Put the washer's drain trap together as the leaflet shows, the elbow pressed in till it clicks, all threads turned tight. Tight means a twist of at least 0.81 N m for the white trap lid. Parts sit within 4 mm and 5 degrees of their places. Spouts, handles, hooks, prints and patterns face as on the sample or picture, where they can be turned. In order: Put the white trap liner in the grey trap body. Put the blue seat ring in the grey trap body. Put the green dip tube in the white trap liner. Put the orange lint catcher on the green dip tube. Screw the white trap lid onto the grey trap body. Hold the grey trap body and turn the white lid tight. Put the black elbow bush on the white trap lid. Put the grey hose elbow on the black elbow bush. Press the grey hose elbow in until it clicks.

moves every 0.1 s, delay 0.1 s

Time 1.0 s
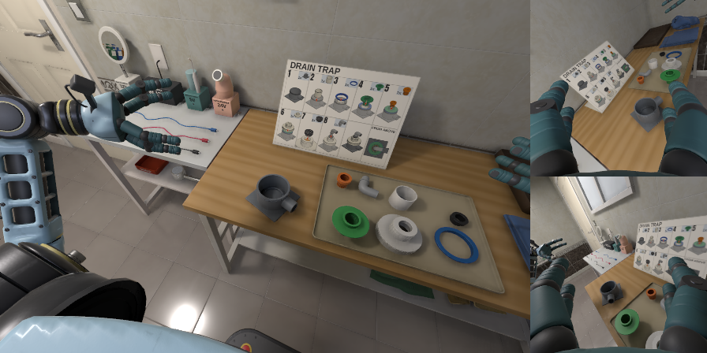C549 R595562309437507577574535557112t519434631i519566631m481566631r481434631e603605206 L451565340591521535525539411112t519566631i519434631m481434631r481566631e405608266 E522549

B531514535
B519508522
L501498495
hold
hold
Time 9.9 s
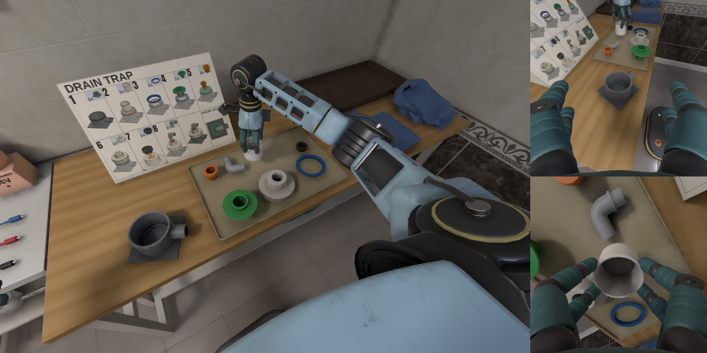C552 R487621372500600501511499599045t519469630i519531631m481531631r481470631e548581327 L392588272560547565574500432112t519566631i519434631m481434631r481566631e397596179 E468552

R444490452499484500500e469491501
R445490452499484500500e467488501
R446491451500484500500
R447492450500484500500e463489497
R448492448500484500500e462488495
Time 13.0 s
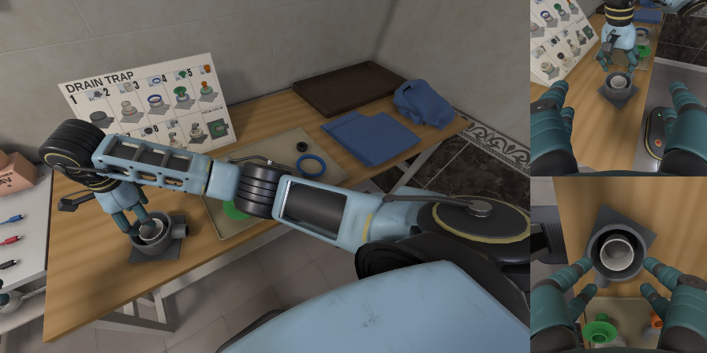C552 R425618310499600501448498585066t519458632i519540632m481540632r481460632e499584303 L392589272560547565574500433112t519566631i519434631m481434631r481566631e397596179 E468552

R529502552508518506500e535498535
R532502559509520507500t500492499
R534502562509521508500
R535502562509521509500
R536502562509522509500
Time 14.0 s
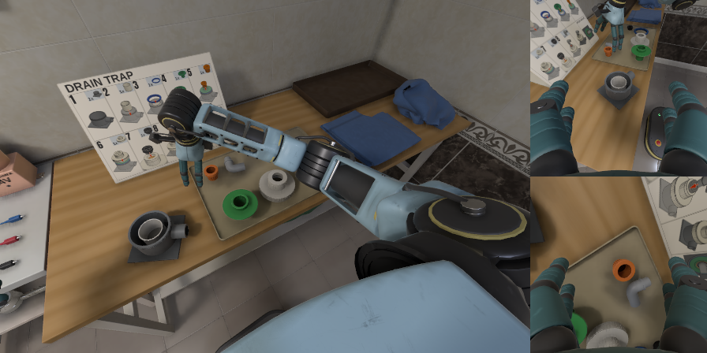C552 R451621355484595528504472596112t519434631i519566631m481566631r481434631e529588321 L392588272560547565574500432112t519566631i519434631m481434631r481566631e397596179 E468552

R561505540508523516500e562515496
R564506534508523516500e565514491
R567506527507522516500e569511486
R570507521507521517500
R572507515506520517500
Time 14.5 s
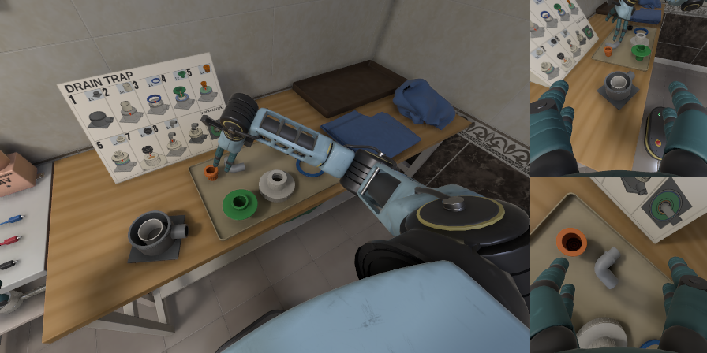C552 R474623370475586544540468586112t519434631i519566631m481566631r481434631e554594320 L392589272560547565574500432112t519566631i519434631m481434631r481566631e397596179 E468552

R573507510505519517500
R573507505505518517500
R573507503504517517500e574472466
R571507501504516517500
R565506501504514516500
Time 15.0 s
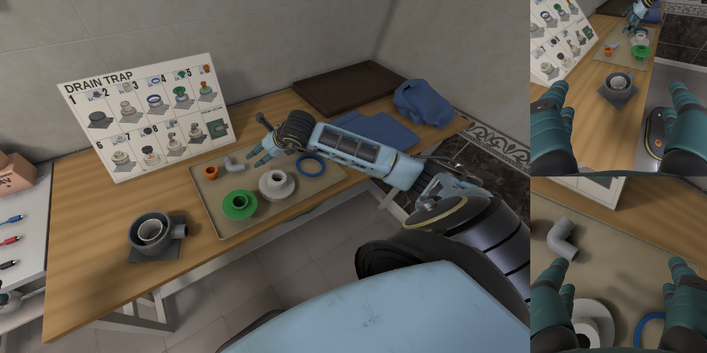C552 R503626374468576557567476570112t519434631i519566631m481566631r481434631e585590309 L391588272560547565574500432112t519566631i519434631m481434631r481566631e397596179 E468552

R558506499503512515500e547448474
R552507498502511515500e536467468
R554511498502511516500e527499452
R557514500503512516500e520520442
R557516501503512514500e514524444
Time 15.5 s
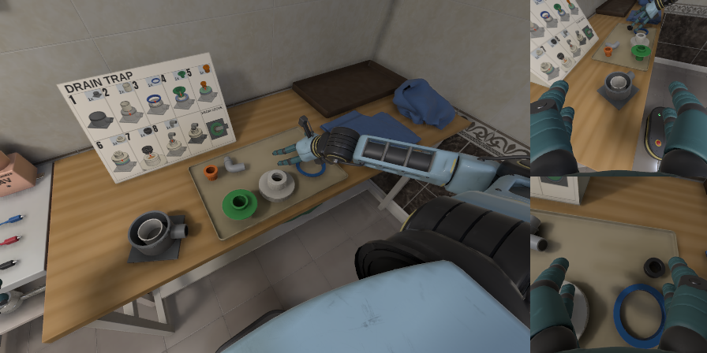C552 R524628375462566565582491557112t519434631i519566631m481566631r481434631e604576296 L391589272560547565574500432112t519566631i519434631m481434631r481566631e396596179 E468552

R547515501502510511500e508518457
R529511500e504511475
R514506499501503503500e501506488
R505502499
hold
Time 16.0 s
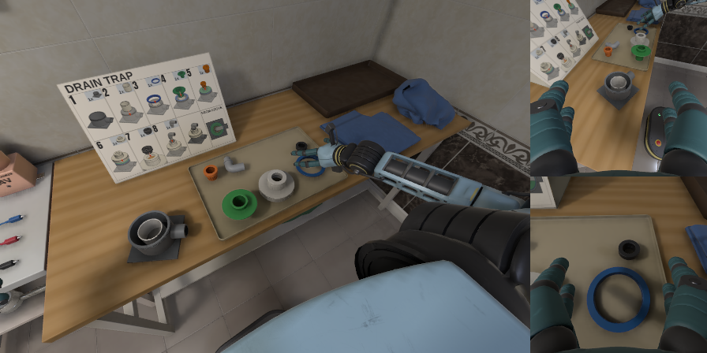C552 R538633376461560570587500548112t519434631i519566631m481566631r481434631e608582281 L391588273560547565574500432112t519566631i519434631m481434631r481566631e396596179 E468552

hold
R499508499
R498516499
R498522500
R499524499e492516498
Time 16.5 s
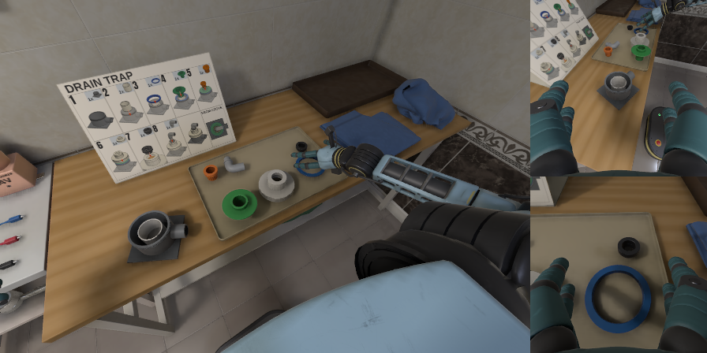C552 R538636376461560570588500548112t519434631i519566631m481566631r481434631e607583280 L391588273559547565574500433112t519566631i519434631m481434631r481566631e396596179 E468552

R500521499e492516496
R500517499e493515495
R500510499e495511497
Re497506498
hold
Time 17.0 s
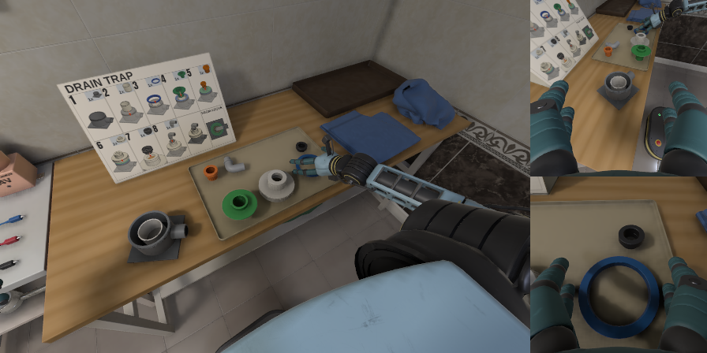C552 R538643376461560570588500548112t519434631i519566631m481566631r481434631e604589279 L391589273559547565574500433112t519566631i519434631m481434631r481566631e396596179 E468552

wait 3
Rm500498499r500501499
Rr500502499
Rm500497500
Rm500494500r500505500
Rm500493501r500507501
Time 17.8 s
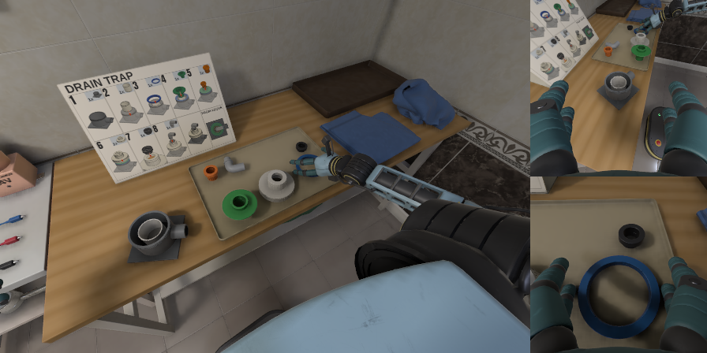C552 R538643376461560570588500548112t519434631i519566631m481564631r481436631e604590279 L391589273560547565574500433112t519566631i519434631m481434631r481566631e396596179 E468552

Rm500493501r500507501
Rm500493500r500507500
Rm500492500r500508501
Rr500510501
Rr500514502
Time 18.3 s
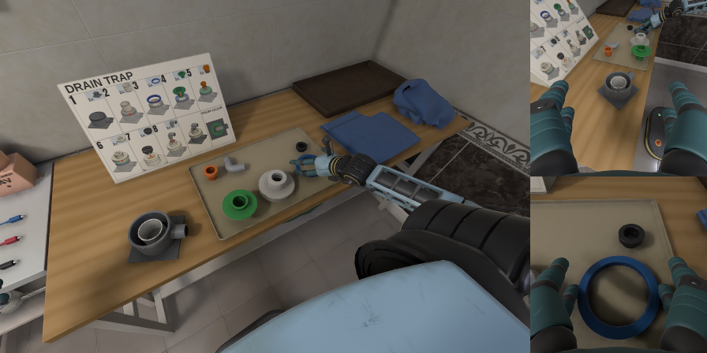C552 R538643376461560570588500548112t519434631i519566631m481558631r481441631e604590279 L391589273560547565574500433112t519566631i519434631m481434631r481566631e396596179 E468552

Rr500515502
Rm500491502
Rr500512502
hold
R501498499
R501488499500499499500
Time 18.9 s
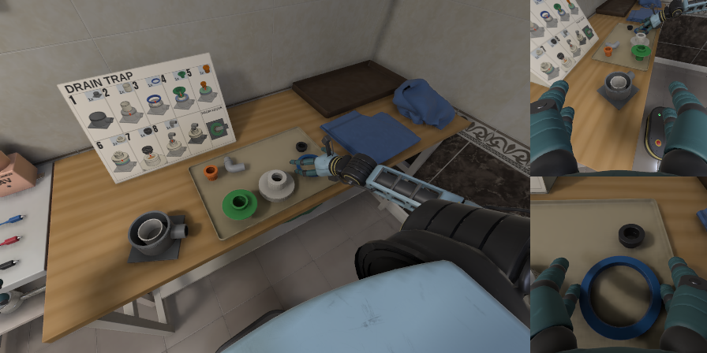C552 R538643376461560570588500548112t519434631i519566631m481560630r481444631e604590279 L391589273560547565574500433112t519566631i519434631m481434631r481566631e396596179 E468552

R501475499499497499500
R498458499499493499500
R491447496498489498500e514464511
R473452488498486498500
R455463480497484498500
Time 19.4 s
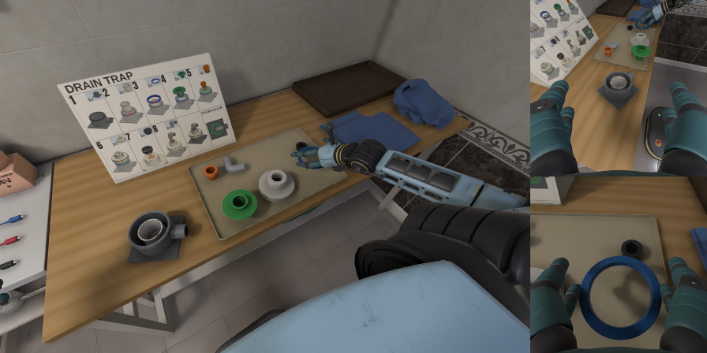C552 R537631375458562566584499554112t519434631i519566631m481560630r481444631e608581281 L391589273560547565574500432112t519566631i519434631m481434631r481566631e396596179 E468552

R442476473498483498500
R436485470498483498500
R433490469498484499500e488474544
R434492469498485499500e483468550
R443493472498487499500e483490537
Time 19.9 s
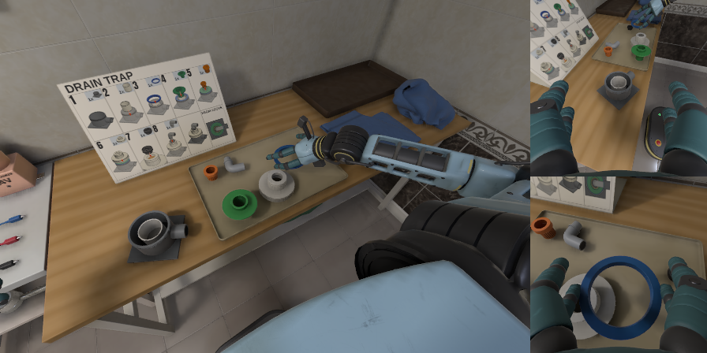C552 R513622365446565554570499571112t519434631i519566631m481560630r481444631e607574292 L391589273559547565574500433112t519566631i519434631m481434631r481566631e396596179 E468552

R451494476499488499500e481513524
R455495477499488500500
R449495474499487500500
R442494470499486501500
R436493466499484501500
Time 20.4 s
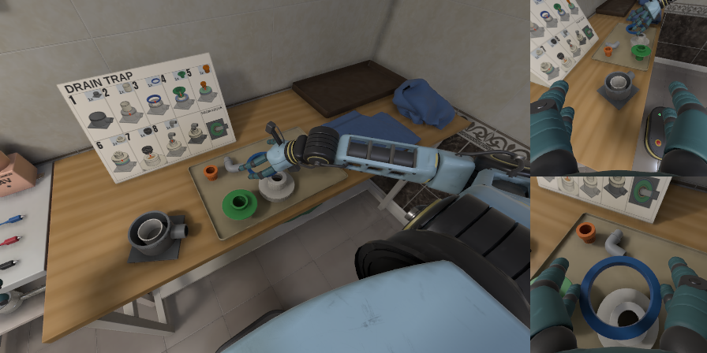C552 R493621355439566544558500582112t519434631i519566631m481560630r481444631e599578302 L391589272559547565574500433112t519566631i519434631m481434631r481566631e396596179 E468552

R434493464500484501500
R435493462500483501500
R436494460500484501500
R437495459500484502500
R438496458500484502500
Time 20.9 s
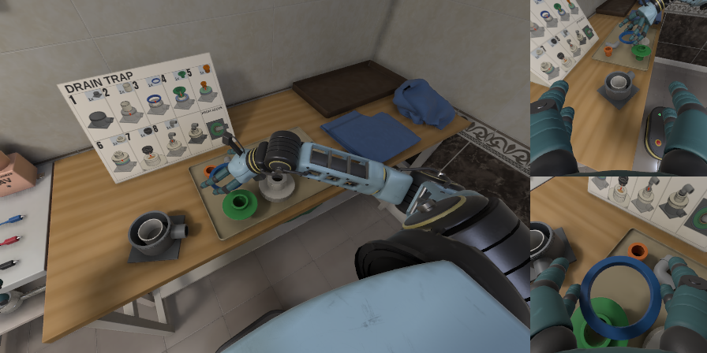C552 R467618340431566529539500592112t519434631i519566631m481560630r481444631e581596307 L392589272559547565574500433112t519566631i519434631m481434631r481566631e397596179 E468552

R439496457500484503500
R440496457500484503500
R440497456500484503500e445516501
R441498456500484503500
R443504457500485503500
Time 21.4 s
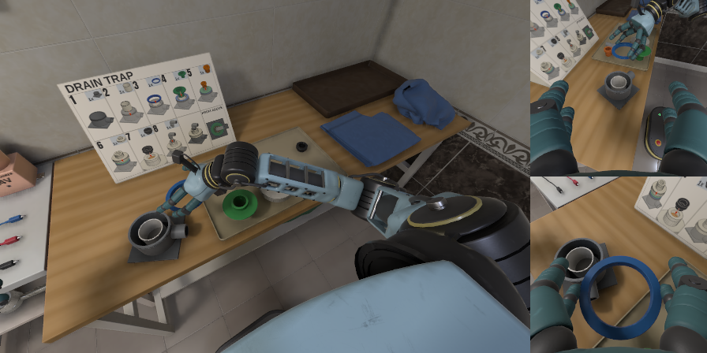C552 R443617323424564514518501598112t519434631i519566631m481560630r481444631e560604310 L392589272559547565574500433112t519566631i519434631m481434631r481566631e397596179 E468552

R446512460501485504500
R455519466501487504500
R465524474500489504500
R479519484500493503500
R490512492
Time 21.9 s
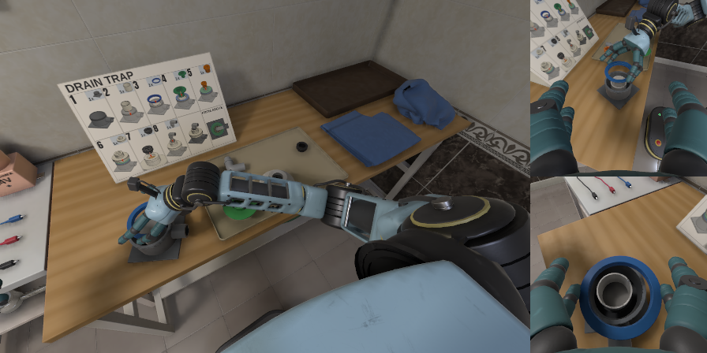C552 R424623309421561500500500600112t519434631i519566631m481560630r481444631e543607308 L392589272560547565574500433112t519566631i519434631m481434631r481566631e397596179 E468552

hold
hold
hold
hold
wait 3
R502499501
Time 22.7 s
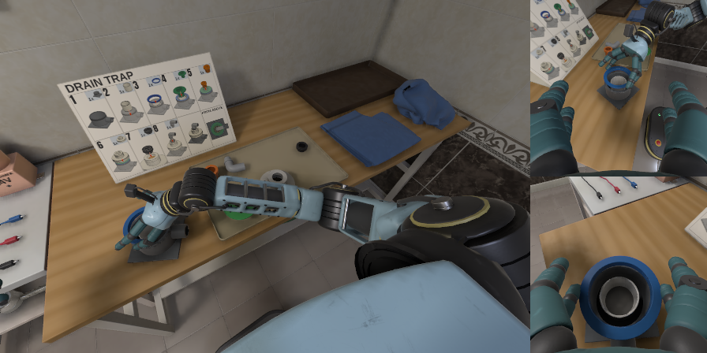C552 R422625308420560498498500600112t519434631i519566631m481560630r481444631e541608307 L392589272560547565574500433112t519566631i519434631m481434631r481566631e397596179 E468552

hold
hold
R502499500
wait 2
R501503499
R501507498
R501511498
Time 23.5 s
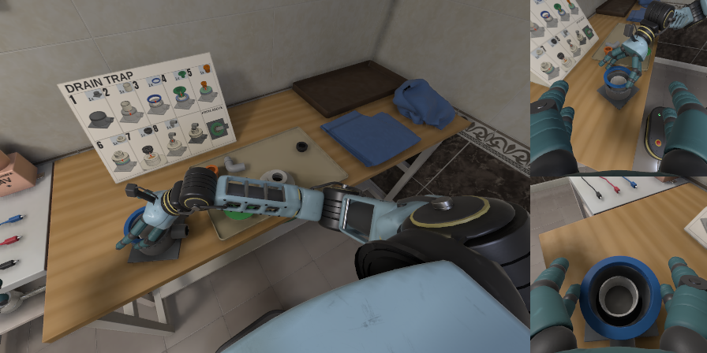C552 R422625308420560498498500600112t519434631i519566631m481560630r481444631e541608307 L392589272560547565574500433112t519566631i519434631m481434631r481566631e397596179 E468552

R501512498
R501512499
R502510499
R502507499
hold
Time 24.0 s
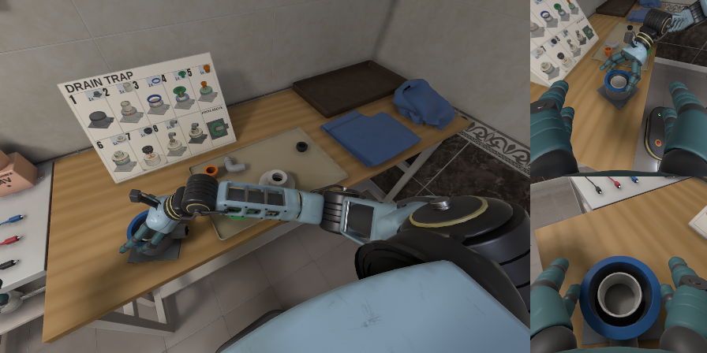C552 R422630307420560498498500600112t519434631i519566631m481560630r481444631e542609306 L392589272560547565574500433112t519566631i519434631m481434631r481566631e397596179 E468552

hold
R501500500
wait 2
Rm500495501r500506501
Rm500501500r500501500
Rt500499500m500502500r500498500
Rm500503500r500497500
hold
Rm500502500r500497500
Rm500505501r500493500
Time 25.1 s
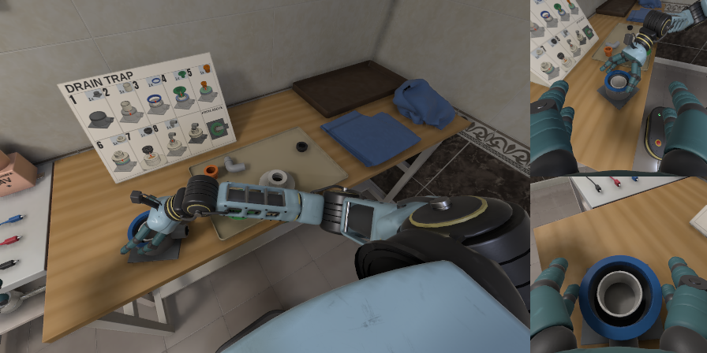C552 R422630307420560498498500600112t519433631i519566631m481564629r481441631e542609306 L392589272560547565574500433112t519566631i519434631m481434631r481566631e397596179 E468552

Rm500503501
hold
Rm500499501
hold
Rt500501500
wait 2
R501497500
R501493500
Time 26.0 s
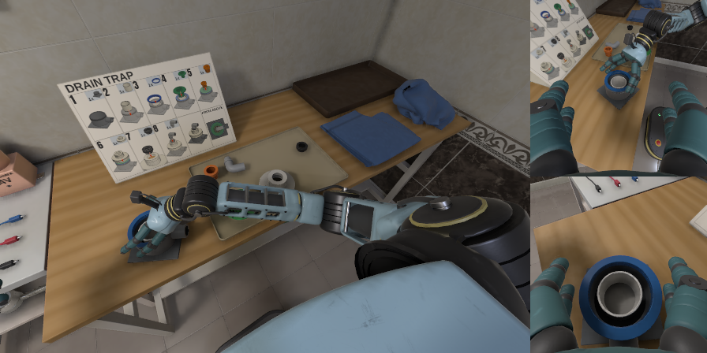C552 R422630307420560498498500600112t519434631i519566631m481566631r481434631e542609306 L392589272560547565574500433112t519566631i519434631m481434631r481566631e397596179 E468552

R501487499
R502481499e497498502
R502481499
R501486500
R501492500
